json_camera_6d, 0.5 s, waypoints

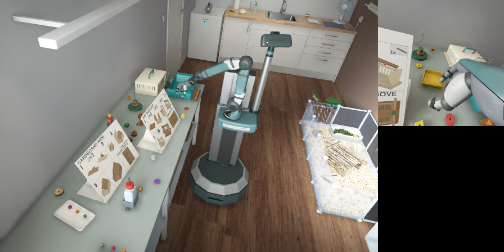R -72 -253 2146, -33 88 35, -69 -48 54, 30, tips 15 16 124, 15 78 125, 6 44 74. Base. Camera 2074, 8 -80 -60
{"arm": {"position": [-0.072, -0.253, 2.146], "rotation": [-0.642, 0.061, -0.764, -0.692, -0.477, 0.543], "gripper": 0.030, "thumb": [0.015, 0.016, 0.124], "index": [0.015, 0.078, 0.125], "middle": [0.006, 0.044, 0.074]}, "base": [0.000, 0.000, 0.000]}

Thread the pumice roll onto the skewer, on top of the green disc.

{"arm": {"position": [-0.072, -0.253, 2.146], "rotation": [-0.643, 0.063, -0.763, -0.691, -0.478, 0.542], "gripper": 0.030, "thumb": [0.015, 0.016, 0.124], "index": [0.015, 0.078, 0.125], "middle": [0.006, 0.044, 0.074]}, "base": [0.129, 0.000, 0.000]}
